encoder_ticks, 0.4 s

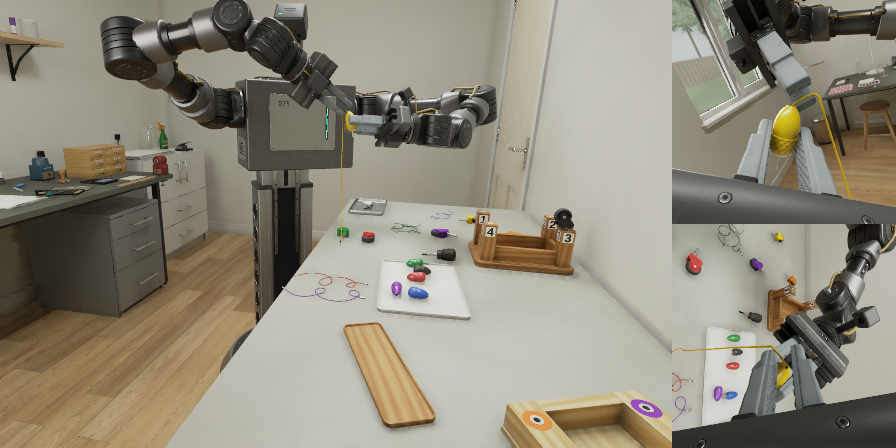R joints 111 37 -88 104 -39 35 12, 500 -30 405, -8 82 -56, 12 57 81, 15. L joints 97 33 -112 99 24 33 -117, 526 -19 369, -15 -99 6, -84 9 -54, 23. Torso joints 685. Base. Camera 1383 -421 406, -88 38 -28, 39 92 3
3312,2464,1046,3230,1606,2451,2179,15,3154,2425,778,3175,2325,2422,722,23,685,0,0,2048

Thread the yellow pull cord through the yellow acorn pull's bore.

3314,2485,1052,3219,1600,2481,2181,15,3154,2424,778,3175,2325,2422,722,0,685,0,0,2048
